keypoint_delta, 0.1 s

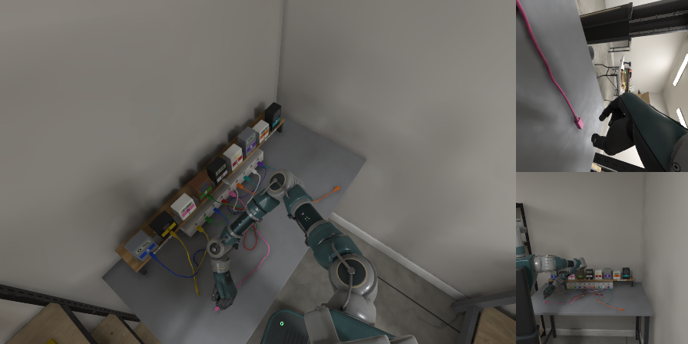R -143 1058 123, -48 71 -52, 74 -1 -68, 15, tips 15 26 124, 15 69 125, 6 43 74, -10 40 66, -21 39 60. Base. Camera 1119, 0 83 55, 100 0 0

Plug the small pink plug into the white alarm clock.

R500504499495499504502499498t500500500i500500500m500500500l500500500 B500500500
